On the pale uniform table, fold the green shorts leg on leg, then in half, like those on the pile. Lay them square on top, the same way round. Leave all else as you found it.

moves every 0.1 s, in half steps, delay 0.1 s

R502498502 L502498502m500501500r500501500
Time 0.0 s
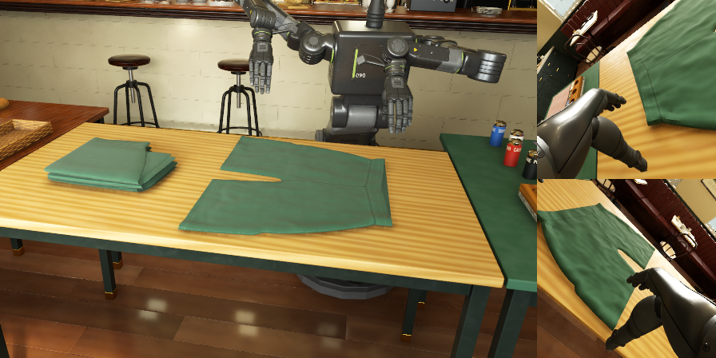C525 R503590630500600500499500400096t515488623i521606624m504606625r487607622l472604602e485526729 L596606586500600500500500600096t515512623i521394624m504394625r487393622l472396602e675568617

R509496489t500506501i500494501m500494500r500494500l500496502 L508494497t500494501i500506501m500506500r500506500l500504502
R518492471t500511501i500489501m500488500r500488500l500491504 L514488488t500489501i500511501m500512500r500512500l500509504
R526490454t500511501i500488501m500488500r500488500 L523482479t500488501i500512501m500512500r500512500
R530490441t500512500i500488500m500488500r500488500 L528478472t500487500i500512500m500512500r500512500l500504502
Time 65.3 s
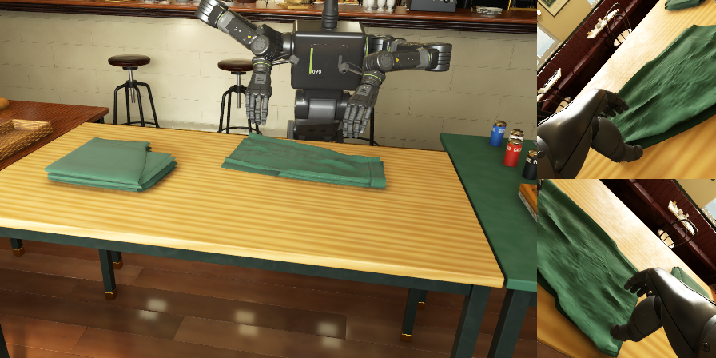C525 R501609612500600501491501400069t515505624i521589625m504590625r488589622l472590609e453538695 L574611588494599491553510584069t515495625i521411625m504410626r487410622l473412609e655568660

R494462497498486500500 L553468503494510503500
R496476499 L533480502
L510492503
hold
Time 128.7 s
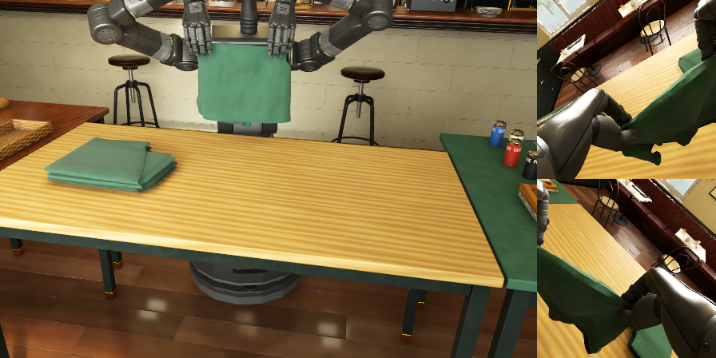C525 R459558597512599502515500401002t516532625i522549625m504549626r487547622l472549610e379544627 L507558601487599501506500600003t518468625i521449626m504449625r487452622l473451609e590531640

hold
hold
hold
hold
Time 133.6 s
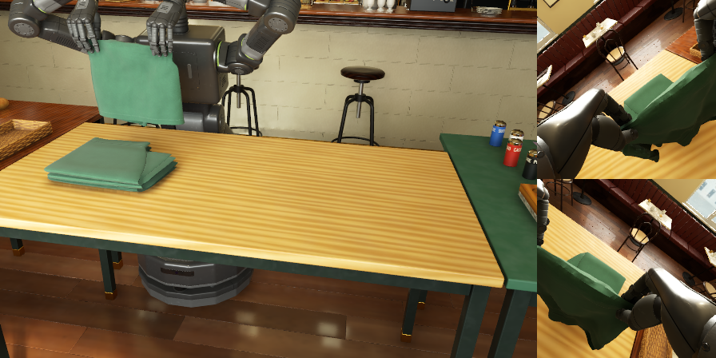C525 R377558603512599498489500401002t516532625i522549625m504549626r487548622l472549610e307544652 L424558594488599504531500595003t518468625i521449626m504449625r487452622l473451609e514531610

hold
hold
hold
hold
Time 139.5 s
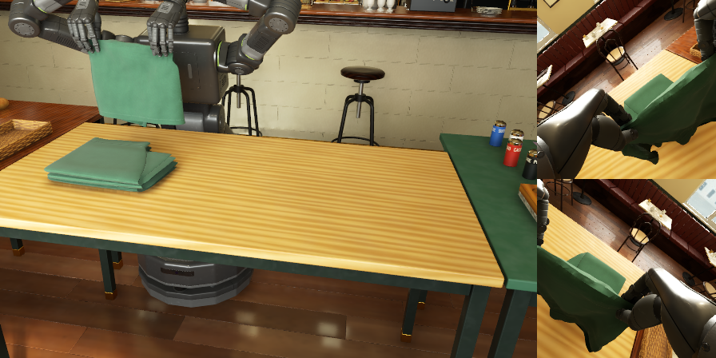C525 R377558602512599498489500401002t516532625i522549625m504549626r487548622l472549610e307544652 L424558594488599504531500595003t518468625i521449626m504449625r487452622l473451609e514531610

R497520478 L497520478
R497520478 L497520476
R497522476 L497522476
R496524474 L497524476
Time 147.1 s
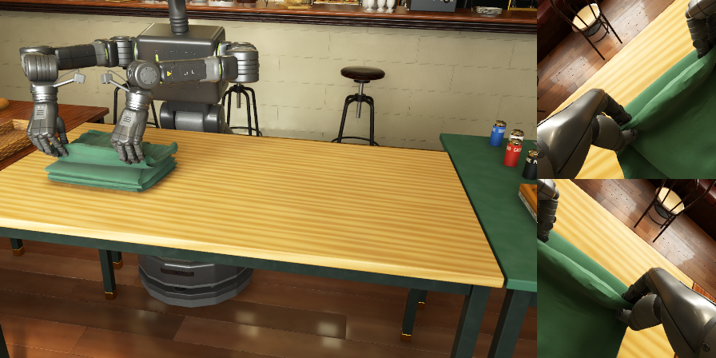C525 R366617544515594530493531405002t516532625i522549625m504549626r487548622l472549610e325572623 L413617535499594534534469589003t518468625i521450626m504450625r487452622l473451609e485566589

R498506486504500499500 L498508486504502497500
R496508484506500499500 L498508484504500497500
R496508484506500499500 L498508484506500497500
R496508484506498499500 L498508484506502499500
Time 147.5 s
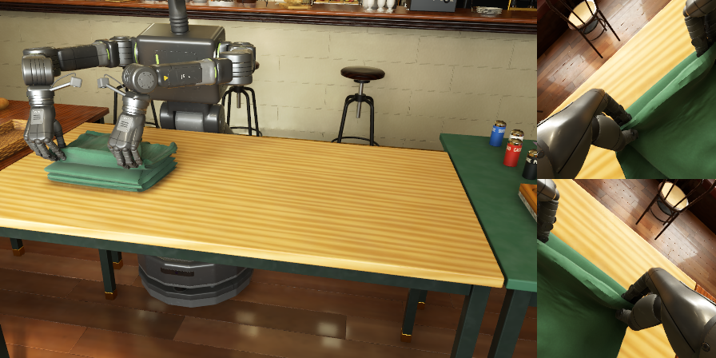C525 R365619540515593534493535407002t516532625i522549625m504549626r487548622l472549610e329573620 L412619532501593537534465588003t518468625i521450626m504450625r487452622l473451609e479568589

R498508484506498501500 L498508484506502499500
R498508486506500501500 L498508486506500497500
R498508488504500499500 L500508488506500497500
R499506492504500499500 L499506492
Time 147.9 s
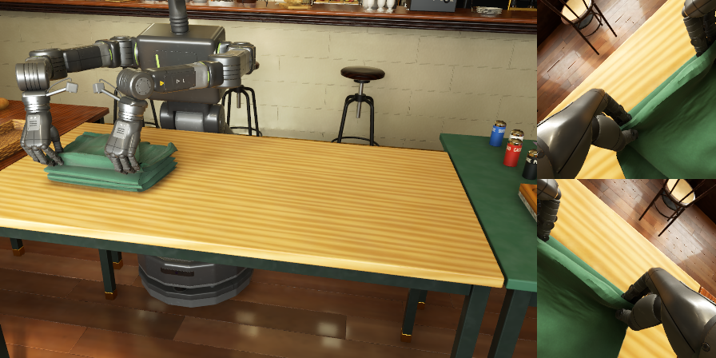C525 R365621537515591538494539408002t516532625i522549625m504549626r487548622l472549610e335574617 L412621528502591541534461585003t518468625i521450626m504450625r487452622l473451609e471570589

R499502496
L502500500500500500500
hold
hold
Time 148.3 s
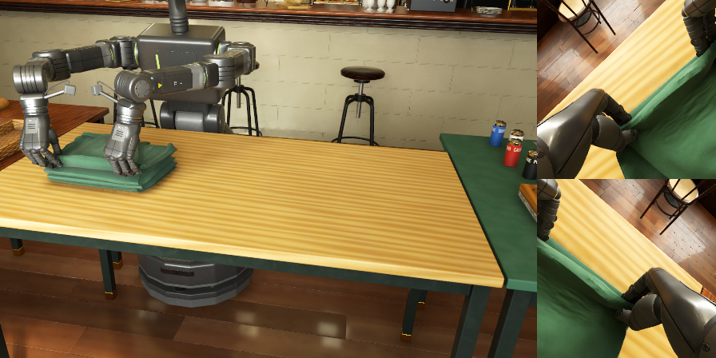C525 R365622537515591539494540409002t516532625i522549625m504549626r487548622l472549610e337574616 L411622528502591542534460585003t518468625i521450626m504450625r487452622l473451609e469570590

hold
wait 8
Rt503535486
R503498504496500501500t502529489i498487494m501494496r500503500l499504500 L501496504496500501500t500472488i498514493m500505497r500497501l498496501
R505496503492500499500t500509497i499505500m500509499r499516501l497514502 L499494508492500503500t498491496i500496500m500490500r499486502l497487502
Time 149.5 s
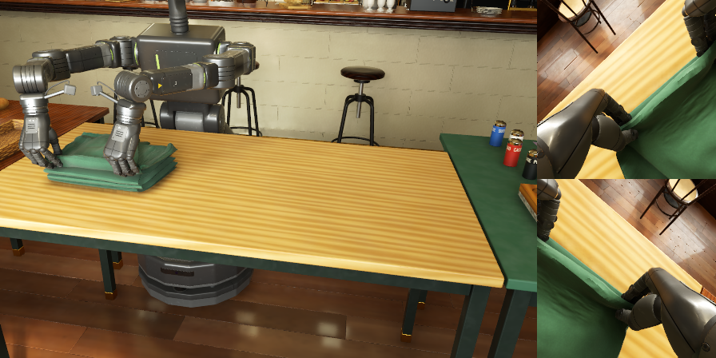C525 R365622537515591538494539408003t516532625i524549625m504549626r487548622l472549609e336574616 L411622528502591541534461586003t518468625i520449626m504449625r487452622l472450609e470570589

R505492503488500500500t499489499i498523501m499526501r500524501l499527501 L499492508488498504500t498512500i501477501m500480501r499475502l498475502
R503488504486502502500t499482499i497526500m500523499r500523500l501527499e475492511 L501488504486498504500t498520500i503476500m500478500r500477499l501473500
R502486502486502502500t499478500i497521499m500516499r501518498 L500486502486498504500t498522500i501480498m500484499r501486498
R502484500486502502500t499489500i498513499m500510499r501508498l502508498 L500484500487498506500t499511499i500489498m500488499r501492498l502491498
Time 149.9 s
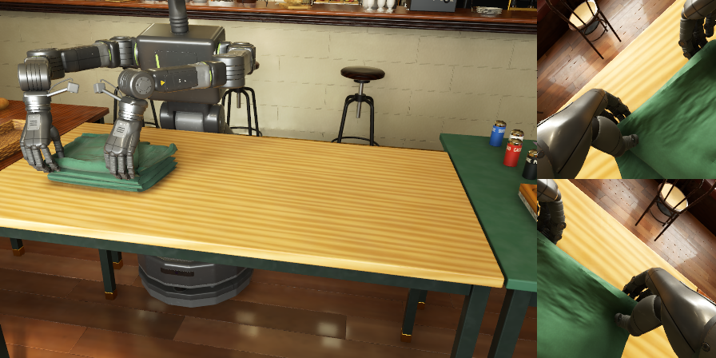C525 R365620536515594529493531405042t515517624i522574626m504574626r487575622l471579610e331573619 L411620528499595533534469589043t515484625i521425626m504427625r487426622l471422610e477569589

R500484500486502502500t500497500i499505500r501505499 L500484500487498506500t500503500i500496500m500494500r501494499e520486499
R500484500486502500500m500503500 L500484500488500504500t501499500l501498499
R499486496488500500500t500501500l500501500 L499486496488500504500
R501488490490500501500 L499490492490498503500
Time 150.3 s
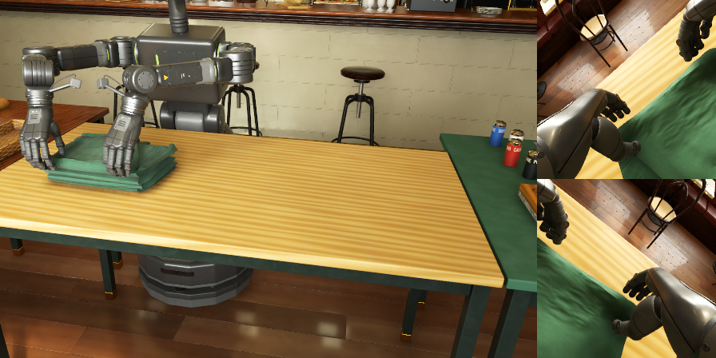C525 R365618535514597520492521403051t515514624i521579626m504579626r488580621l472581609e327572622 L410617527496597524534479592050t515486624i521421626m504421625r488421621l473418609e482566589

R500492488490502501500 L498492488490498503500
R500494486490502501500 L498494486492498503500
R498496486490500501500 L498496486490500503500
R498500484492500501500 L498500486490500503500
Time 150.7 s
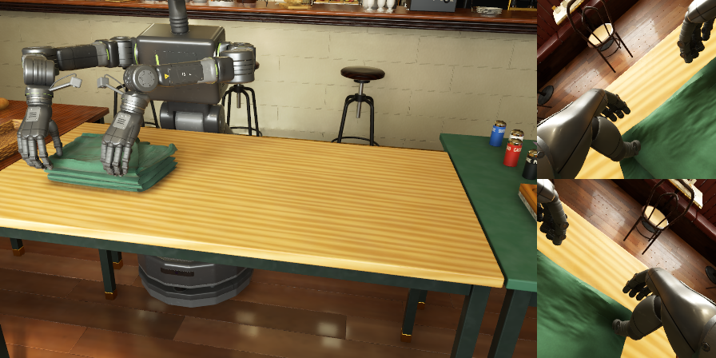C525 R364617532513598513491514401050t515514624i521579626m504579626r488580621l472582609e327572622 L410617523493598518533486593050t515486624i521421626m504421625r488420621l473418609e482566589

R498504484492502501500 L498504484492498503500
R498506486494502501500 L498508484
R499506490496500501500 L497508490496500503500
R499508494496500501500 L499506494494500503500
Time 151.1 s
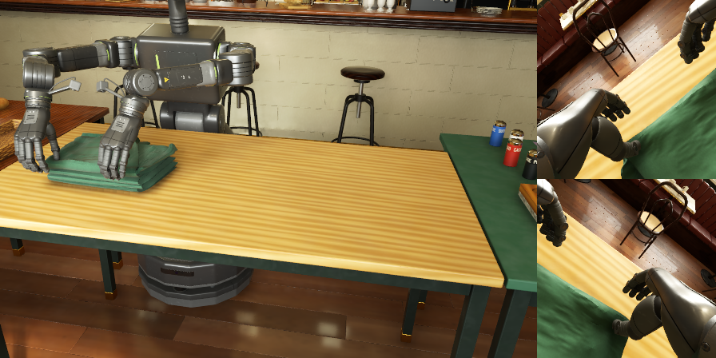C525 R363618528513599509490510401050t515514624i521579626m504579626r488580621l472582609e328574621 L409618520492599514533490594050t515486624i521421626m504421625r488420621l473418609e481568589

R502508498496500501500 L502508498496500501500
R502508500 L502508500
R500508500 L502508502
R500508502 L502508502
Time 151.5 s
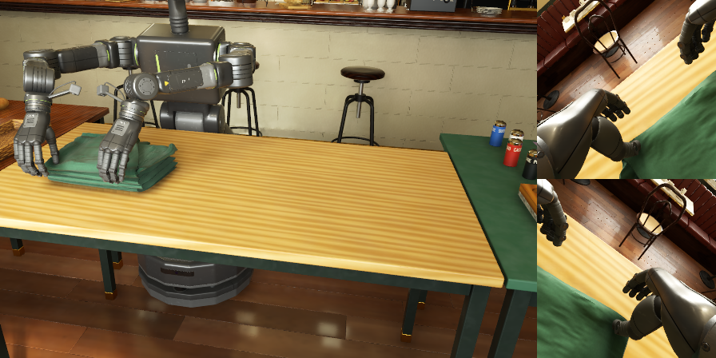C525 R363621527513599507490509401050t515514624i521579626m504579626r488580621l472582609e328575621 L409620519491599512533491594050t515486624i521421626m504421625r488420621l473418609e481569589

hold
Rt500501500
hold
L501498504
hold
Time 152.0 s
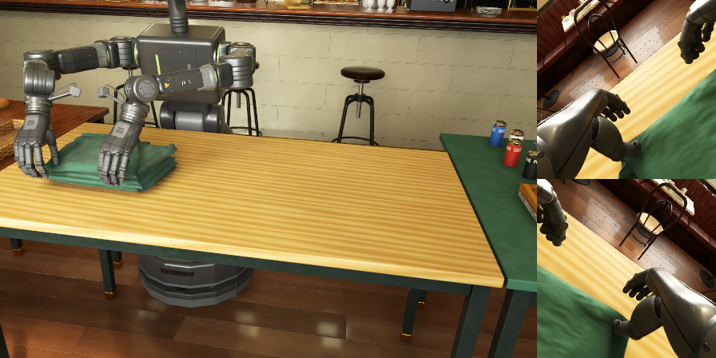C525 R363621527513599507490509401050t515514624i521579626m504579626r488580621l472582609e328575621 L409621519491599512533491594050t515486624i521421626m504421625r488420621l473418609e481570589

hold
hold
R502498502
R504498501
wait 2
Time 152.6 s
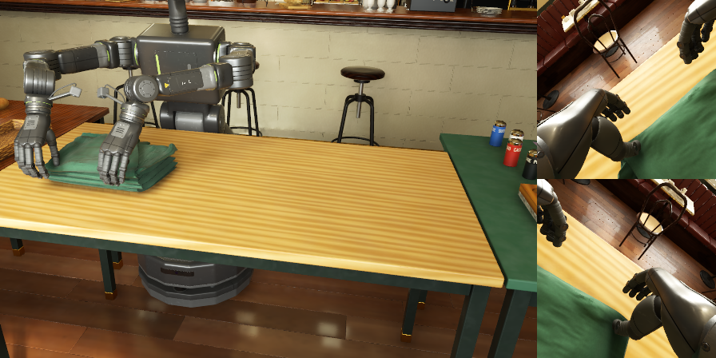C525 R364621527513599507490509401050t515514624i521579626m504579626r488580621l472582609e328575621 L409621519491599512533491594050t515486624i521421626m504421625r488420621l473418609e481570588

Rt500501500
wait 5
R501490504t500497500i500504500m500504500r500504500l500504500 L502488502t500503500i500496499m500496500r500496500l500497500
R501482504498500500500t500490500i500509500m500509500r500509500l501506500 L502480502498500500500t500509500i500491499m500491500r500490500l500494501
R501474504496500501500t500489500i500509500m500509500r500509500l501506500 L503474504496498501500t500509500i500491500m500491500l500494500
R501472504496502503500t500493500 L501474506
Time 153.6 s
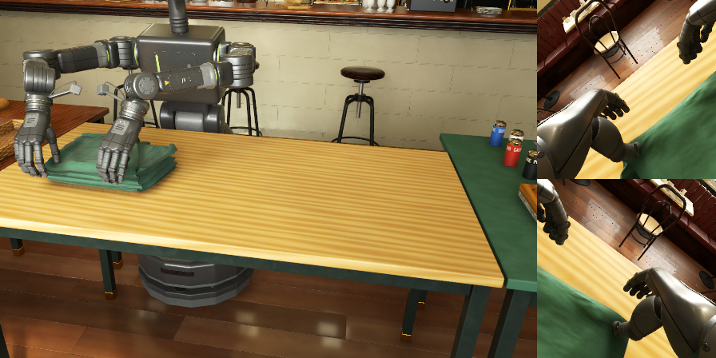C525 R364619527513599506490507401065t515506625i521587626m504587626r488587622l473588609e327574621 L409618519491599511533493594065t515493624i521413625m504413625r488412621l472411609e482568589

R501468504 L503470506498500498500l500497499
R501468506498500502500l500501500e500480502 L503466506496500499500
R501464510496500503500 L505462509
R500458516496500503500l500502500 L508462515496500499500
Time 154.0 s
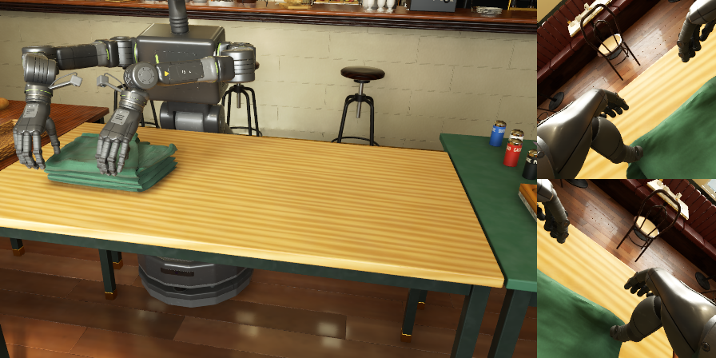C525 R363612528511599504489505401070t515504624i521589626m504589626r488589621l473590609e326570622 L409612520492599509532494595069t515495624i521411626m504411625r488411621l472409609e483565589

R502454532496500503500 L514456530496502499500e529472506
R503450550497500505500 L525452547496502499500e548466510
R504446570497500505500 L537448564496502499500e565464515
R503446582497500505500 L545450577496502499500e573468520
